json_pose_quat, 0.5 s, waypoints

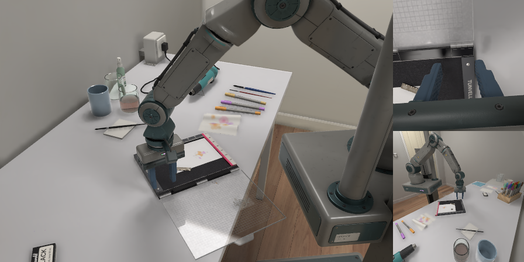R 130 538 803, 2 -1 -100, -38 92 -1, 44. Camera -556 511 1428, 82 -7 -57, -9 -100 0
{"arm": {"position": [0.130, 0.538, 0.803], "rotation": [0.007, -0.196, 0.981, -0.004], "gripper": 0.044}}

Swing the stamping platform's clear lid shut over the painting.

{"arm": {"position": [0.054, 0.465, 0.813], "rotation": [0.073, -0.195, 0.978, 0.009], "gripper": 0.047}}
